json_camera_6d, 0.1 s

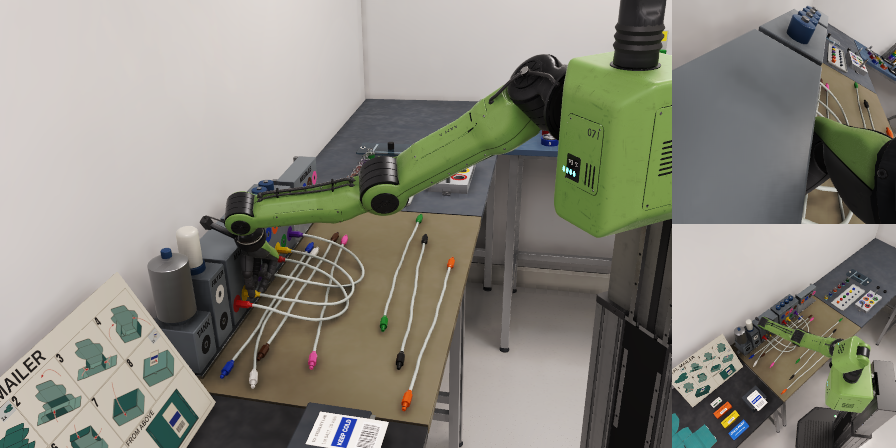R -180 145 1573, -12 96 24, 39 -18 90, 6, tips 11 37 123, 24 59 126, 5 58 125, -10 43 56. Base. Camera 1720, -6 -90 -43
{"arm": {"position": [-0.180, 0.145, 1.573], "rotation": [-0.914, -0.198, 0.355, 0.390, -0.179, 0.903], "gripper": 0.006, "thumb": [0.011, 0.037, 0.123], "index": [0.024, 0.059, 0.126], "middle": [0.005, 0.058, 0.125], "ring": [-0.010, 0.043, 0.056]}, "base": [0.000, 0.000, 0.000]}

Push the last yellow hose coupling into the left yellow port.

{"arm": {"position": [-0.180, 0.145, 1.573], "rotation": [-0.918, -0.182, 0.353, 0.386, -0.196, 0.902], "gripper": 0.000, "thumb": [0.019, 0.062, 0.110], "index": [0.021, 0.045, 0.119], "middle": [0.005, 0.046, 0.117], "ring": [-0.010, 0.041, 0.060]}, "base": [0.001, 0.000, 0.002]}
